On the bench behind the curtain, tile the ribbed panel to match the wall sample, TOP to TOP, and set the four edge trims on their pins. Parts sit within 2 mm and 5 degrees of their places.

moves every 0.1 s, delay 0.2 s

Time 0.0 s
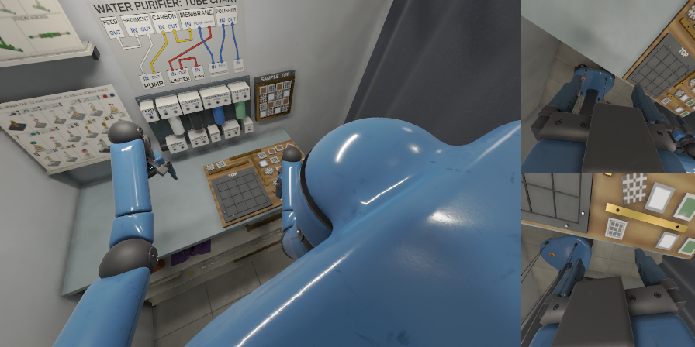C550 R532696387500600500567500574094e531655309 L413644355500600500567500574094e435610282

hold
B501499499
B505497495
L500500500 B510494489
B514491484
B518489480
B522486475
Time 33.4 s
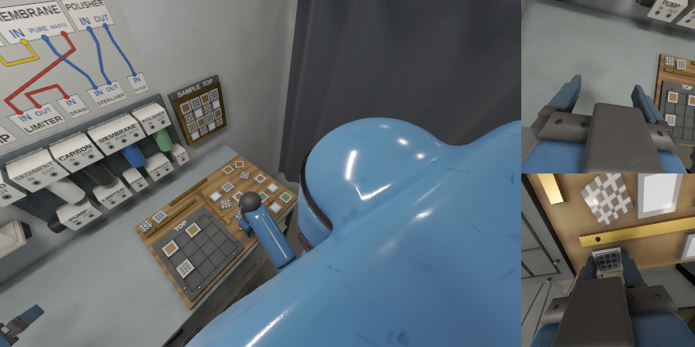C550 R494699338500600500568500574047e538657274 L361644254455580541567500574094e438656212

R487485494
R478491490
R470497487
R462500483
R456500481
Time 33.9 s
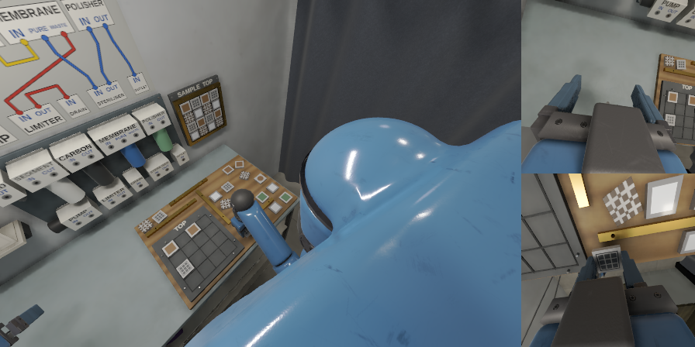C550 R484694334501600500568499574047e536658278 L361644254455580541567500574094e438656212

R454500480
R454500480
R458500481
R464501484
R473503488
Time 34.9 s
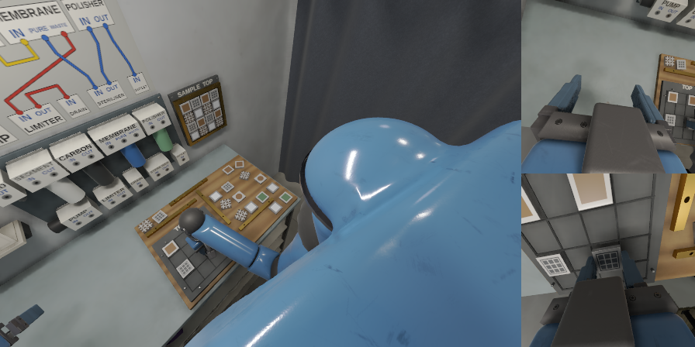C550 R451696319500600500568500574047e522658288 L361644254455580541567500574094e438656212

hold
hold
hold
R500502500
R500504500
R500504500
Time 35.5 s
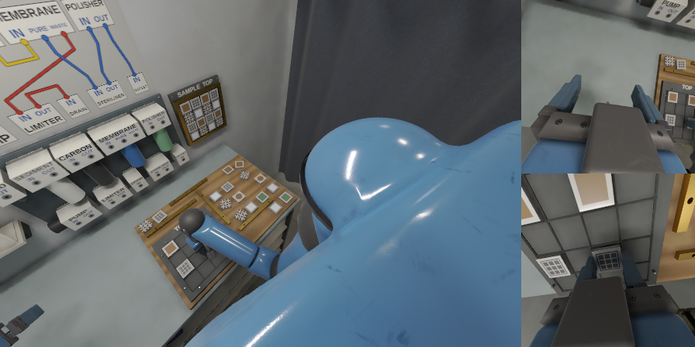C550 R451697319500600500568500574047e522658288 L361644254455580541567500574094e438656212

R500503500500500500510
R500501500500500500509
hold
hold
hold
hold
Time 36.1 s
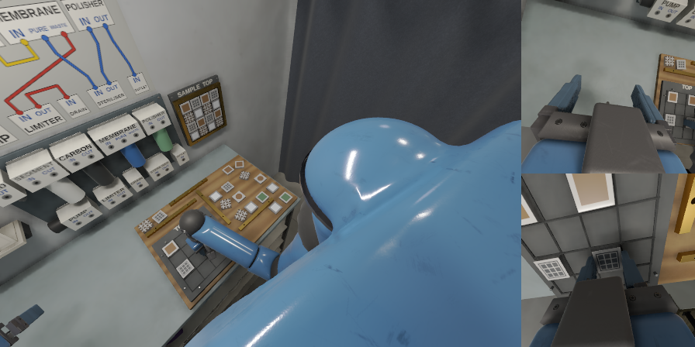C550 R450698319500600500568500574051e522658288 L361644254455580541567500574094e438656212

R500499500
R500492500
R500486501
R501489506500503500500
R503495512500506500500
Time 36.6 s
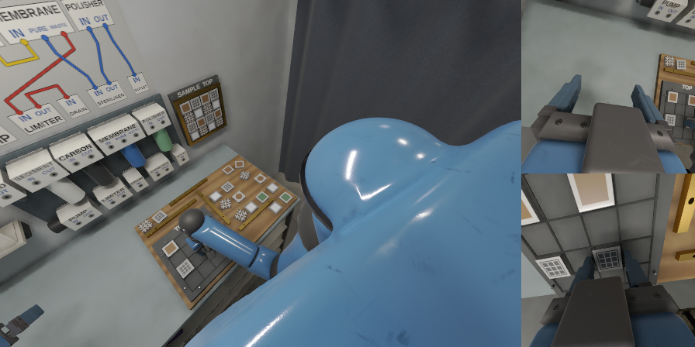C550 R451695320500600500568500573056e521658289 L361644254455580541567500574094e438656212

R505497521500509500500
R506499530500511500500
R508500538500512500500
R509500543500512500500
R509499545500512500500
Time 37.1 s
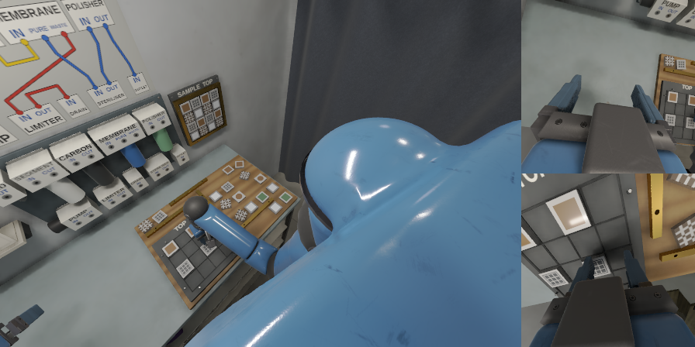C550 R453694333500600500580500560056e518657292 L361644254455580541567500574094e438656212

R509500545501512500500
R510500545501512500500
R510500544500513500500
R508501540500512500500
R507503535501511499500
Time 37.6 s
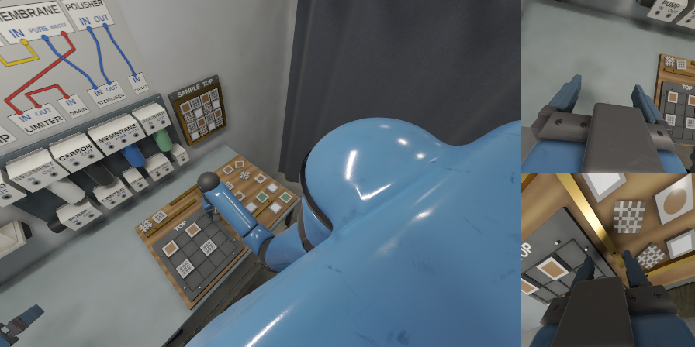C550 R458694358500600499592501540056e513655303 L361644254455580541567500574094e438656212

R506505527501509499500
R504506518501506500500
R502505510501503500500
R501503505
hold
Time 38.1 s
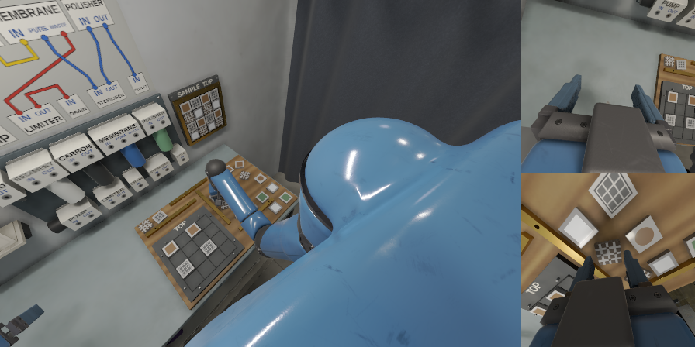C550 R461697371500600500597500526056e510652310 L361644254455580541567500574094e438656212

R500500500
hold
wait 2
R500506499
R499511499
R500510500
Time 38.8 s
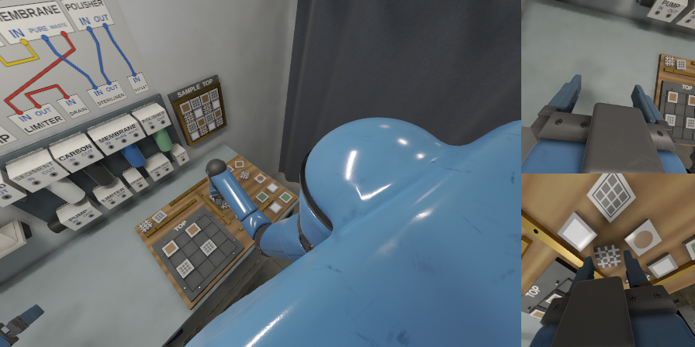C550 R461699371500600500597500526056e510652310 L361644254455580541567500574094e438656212

R500507500
R500504500
hold
hold
R500500500500501501460
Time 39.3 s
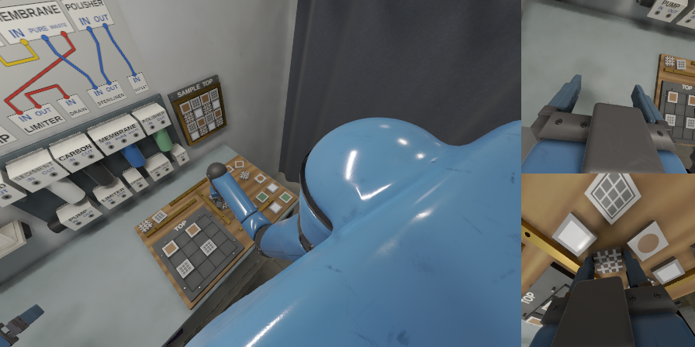C550 R461702371500600500596500526056e510652310 L361644254455580541567500574094e438656212

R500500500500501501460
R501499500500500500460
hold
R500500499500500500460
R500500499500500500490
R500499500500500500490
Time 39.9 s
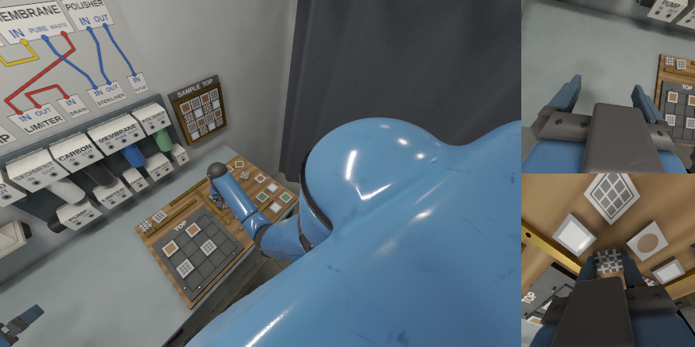C550 R461702371500600500597500526047e510652309 L361644254455580541567500574094e438656212

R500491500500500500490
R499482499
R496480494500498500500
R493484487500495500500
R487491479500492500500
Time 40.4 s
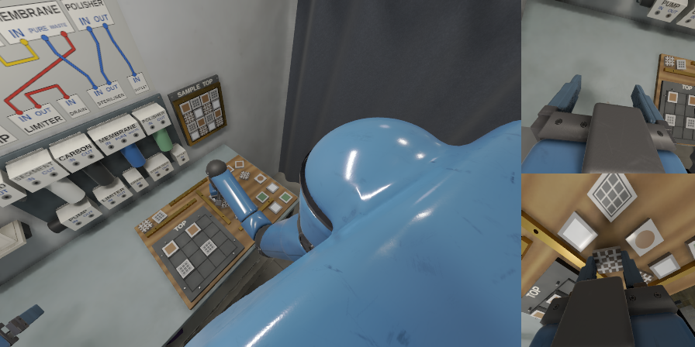C550 R460696370500600500596500527047e510652309 L361644254455580541567500574094e438656212

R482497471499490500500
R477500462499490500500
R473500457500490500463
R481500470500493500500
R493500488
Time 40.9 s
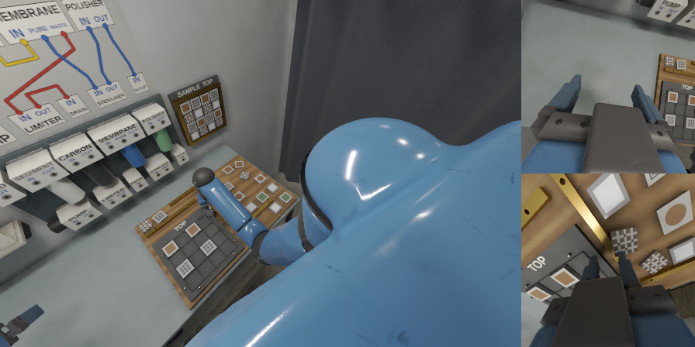C550 R448694351500600500589500545037e509654303 L361644254455580541567500574094e438656212

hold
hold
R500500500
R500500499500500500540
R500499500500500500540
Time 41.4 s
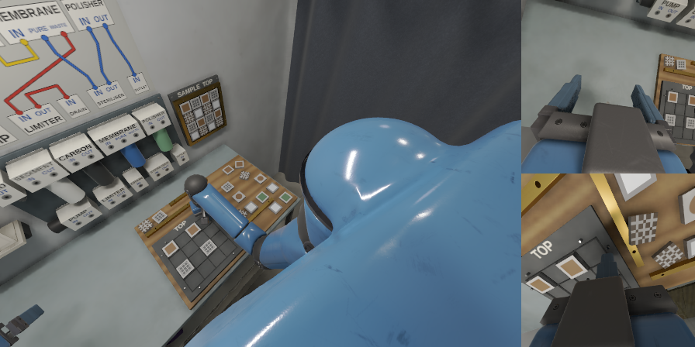C550 R447694349500600500589500545000e508654301 L361643254455580541567500574094e438656212

R500499500500500500540
R500500500500500500540
R500500500500500500540
R500500500500500500540
R500500500500500500528
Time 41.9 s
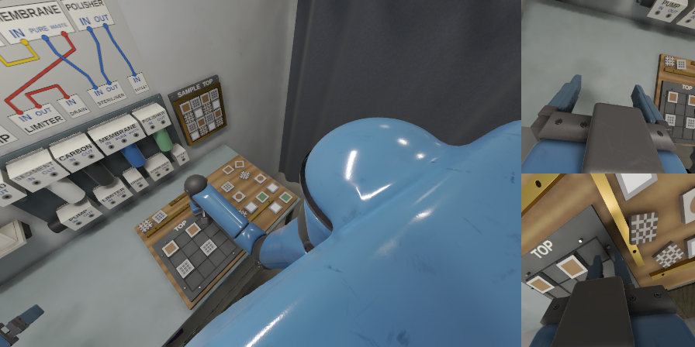C550 R447694350500600500589500546038e509654302 L361644254455580541567500574094e438656212

hold
hold
hold
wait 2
R505499505
R512498512
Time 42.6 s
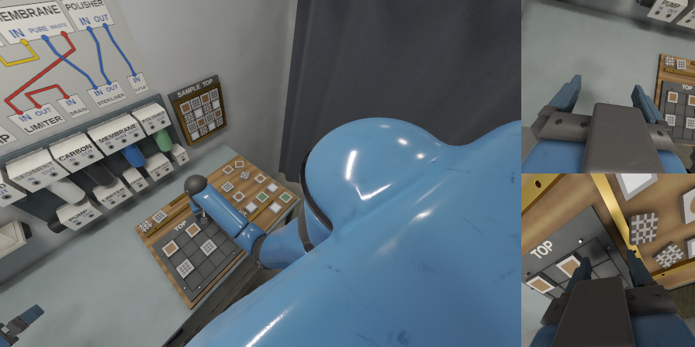C550 R447694350500600500589500546066e509654302 L361644254455580541567500574094e438656212

R519497519
R525497526
R528497530
R528497530
R523497523
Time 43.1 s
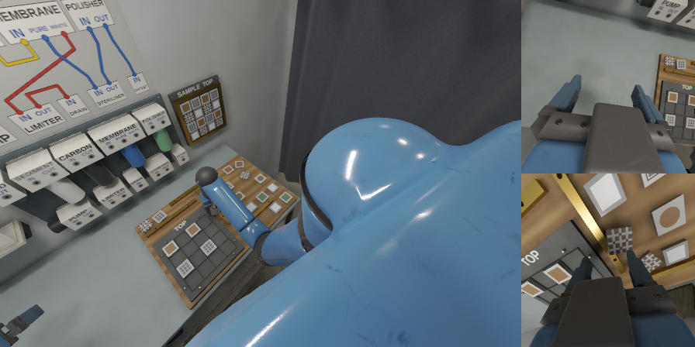C550 R458693361500600499589501545066e511654305 L361644254455580541567500574094e438656212

R516498516
R509498510
R504499505
hold
hold
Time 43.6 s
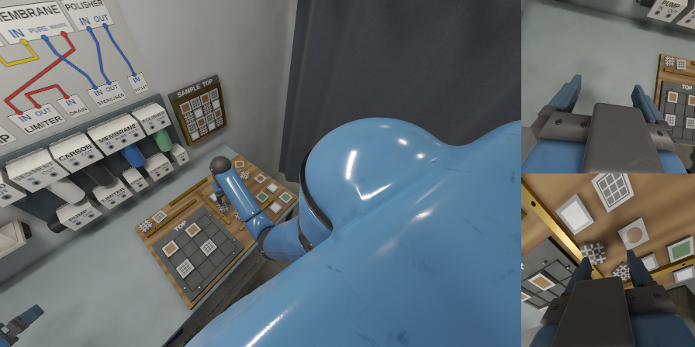C550 R466692370500600499589501546066e513653308 L361644254455580541567500574094e438656212

hold
R495501497495502504490
R490503494490504509500
R488507493488504511500
R488509494489504510500
R491508496493503506500
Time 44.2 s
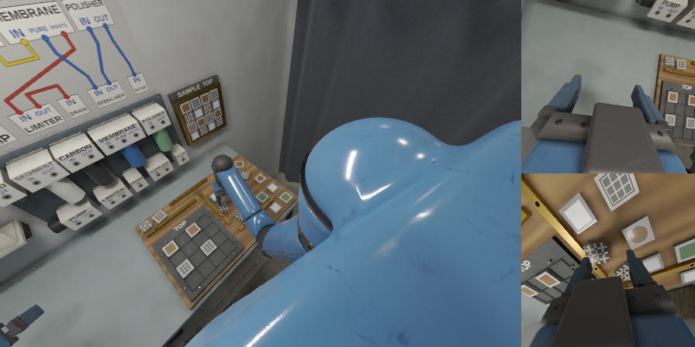C550 R462693368489599488590515541056e513653310 L361644254455580541567500574094e438656212

R495505498
R498502499500500501500
hold
hold
hold
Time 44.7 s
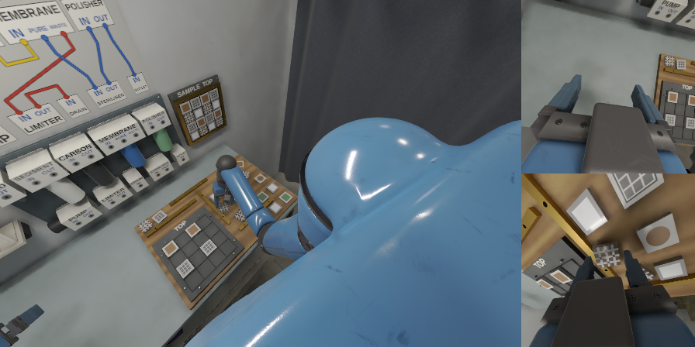C550 R460696367483597482590523537056e513652311 L361644254455580541567500574094e438656212

hold
R499505497
R497509495500500501500
R497509496
R499507498
hold
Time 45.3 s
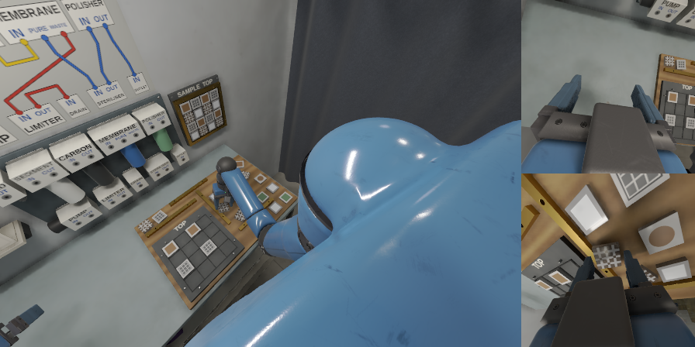C550 R459699365482597482590524537056e513653310 L361644254455580541567500574094e438656212

hold
R500499501500500500460
R500500501500500500460
R500500500500500500460
hold
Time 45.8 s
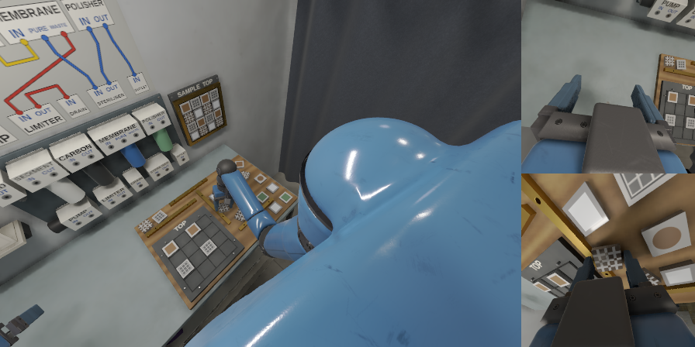C550 R459700365482597482590523537056e513653310 L361644254455580541567500574094e438656212

R500499500500500500460
R500499500500500500490
R500499500500500500490
R501496501503499497490
R502492502507499494500
R502490501508500492500
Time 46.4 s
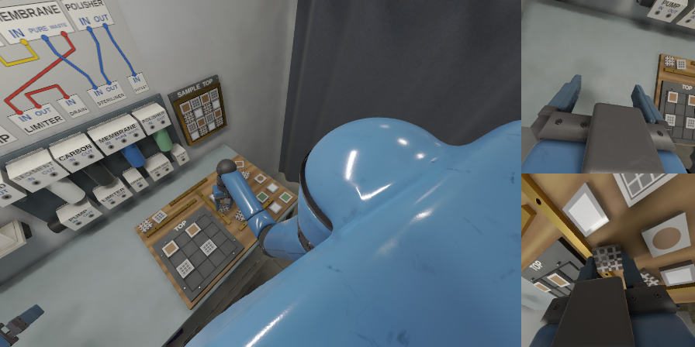C550 R459699365484597483590521538047e513653310 L361644254455580541567500574094e438656212

R502490501508500492500
R501490502508499492500
R501491501507499493500
R498495496504498495500
R493499489501497498500
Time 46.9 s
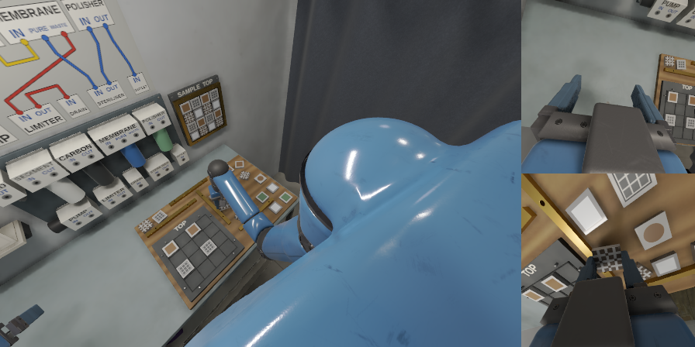C550 R460694366498600499591502541047e511653307 L361644254455580541567500574094e438656212

R487500480500495500500
R482499472500493501500
R478499465500492500500
R474500460500492500500
R473500458500492500500
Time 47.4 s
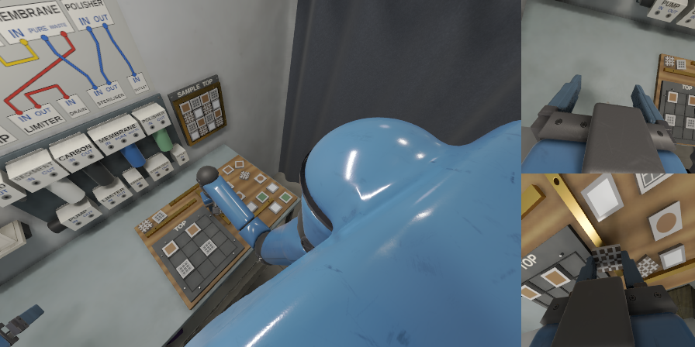C550 R452694354500600500586500550047e510654302 L361644254455580541567500574094e438656212

R473500458499493500500
R473500458499493501500
R473499458499492501500
R473499458499492500500
R473500458500493500500
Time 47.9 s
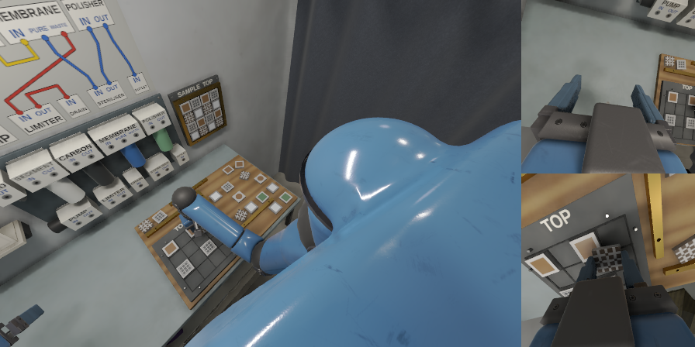C550 R437694330500600500578500563047e507654296 L361644254455580541567500574094e438656212

R475500462500493500500
R479501468499493501500
R484503476499495501500
R489504484500496500500
R494505491
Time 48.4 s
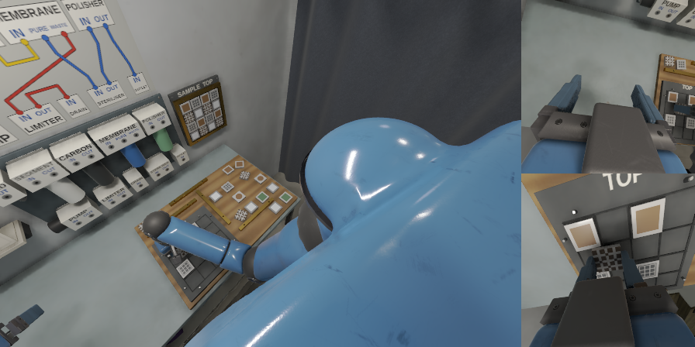C550 R426694312500600500570500571047e501653292 L361644254455580541567500574094e438656212

R497505495
R499503498
hold
hold
hold
